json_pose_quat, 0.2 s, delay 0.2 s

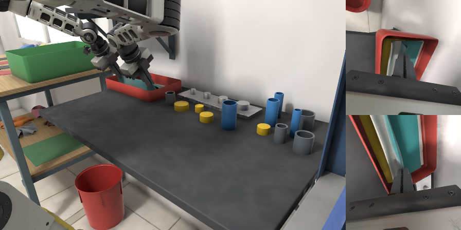R 580 -100 56, 48 -17 -86, 81 -28 51, 2. L 642 79 57, 48 -17 -86, 81 -28 51, 3. Base. Camera -212 -583 335, 82 41 -41, 43 -90 -4
{"right": {"position": [0.580, -0.100, 0.056], "rotation": [0.216, 0.784, 0.561, 0.154], "gripper": 0.002}, "left": {"position": [0.642, 0.079, 0.057], "rotation": [0.216, 0.785, 0.560, 0.154], "gripper": 0.003}, "base": [0.000, 0.000, 0.000]}

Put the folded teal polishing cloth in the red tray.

{"right": {"position": [0.571, -0.097, 0.047], "rotation": [0.184, 0.793, 0.566, 0.132], "gripper": 0.000}, "left": {"position": [0.633, 0.082, 0.047], "rotation": [0.183, 0.794, 0.565, 0.131], "gripper": 0.005}}
